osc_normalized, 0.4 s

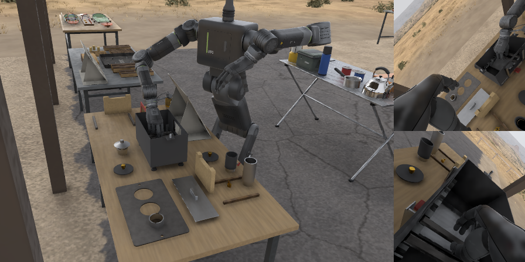R 457 -69 98, 1 0 -100, 51 86 0, 22, tips 15 28 124, 24 65 125, 6 65 125, -10 40 64, -22 40 58. L 455 339 444, 0 0 -100, -70 71 0, 96, tips 15 12 123, 21 -106 124, 4 -106 125, -13 -107 122, -28 -104 102. Base. Camera 1535 970 883, -72 -53 -45, -61 79 4

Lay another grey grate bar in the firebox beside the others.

[0.017, 0.031, 0.402, 0.005, 0.011, 0.000, 0.55, 0.000, 0.000, 0.000, 0.000, 0.000, 0.000, 0.000, 0.000, 0.000, 0.000, 0.000, 0.010, 0.006, -0.004, 0.009, 0.000, 0.000, 0.000, 0.000, 0.000, 0.000, -1.00, 0.000, 0.000, 0.000, 0.000, 0.000, 0.000, 0.000, 0.000, 0.000, 0.000, 0.000, 0.000, 0.000, 0.000, 0.000, 0.000, 0.000, 0.000]
